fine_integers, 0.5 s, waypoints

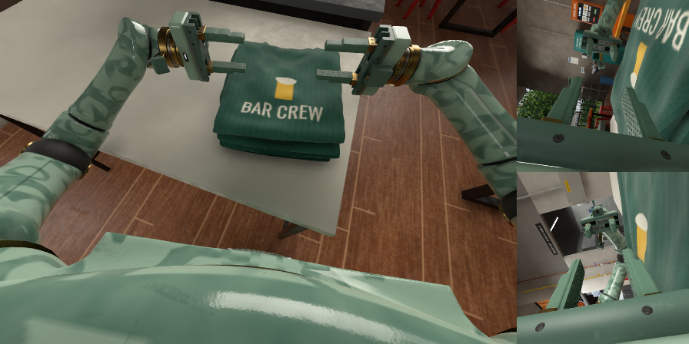R 574 -80 144, 1 100 -3, 0 -3 -100, 48. L 570 99 145, 4 -100 -2, 0 2 -100, 49. Base. Head 8 66. Camera 209 8 372, 40 6 -91, 14 -99 0
57395,-7951,14368,-15990,134,-94,4807,56980,9943,14479,-439,22215,-21807,4909,0,0,0,1412,11502

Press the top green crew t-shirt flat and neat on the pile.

57836,-7936,14343,-15996,148,-117,4807,57529,9956,14350,-476,22211,-21776,4910,2,0,2,1415,11501
